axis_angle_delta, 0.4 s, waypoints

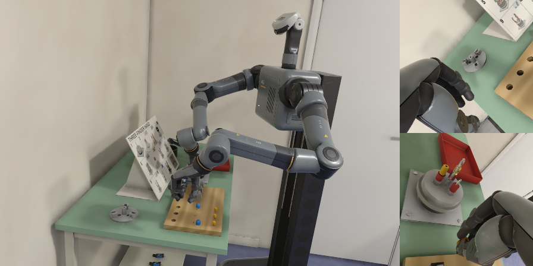R 418 -20 86, -1 -1 -100, -75 -66 1, 1, tips 16 38 123, 24 57 124, 6 55 124, -14 42 56. L 528 377 172, 0 0 -100, -81 59 0, 23, tips 16 -27 124, 25 -67 125, 6 -66 125, -13 -40 67. Base. Camera 692 1313 679, -20 -94 -29, -98 18 8

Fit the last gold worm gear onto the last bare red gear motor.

right position: -1.5 -5.9 3.6; rotation: -0.02 0.04 -1.00 34.2; gripper: 0.0; thumb: 0.2 1.2 -0.4; index: -0.1 -0.7 -0.3; middle: 0.0 -0.5 -0.2; ring: 0.0 0.0 0.0
left position: 0.0 -0.1 0.0; rotation: 0.99 0.06 0.16 0.1; thumb: 0.0 0.0 0.0; index: 0.0 0.0 0.0; ring: 0.0 0.0 -0.1
base: 0.0 0.0 0.0
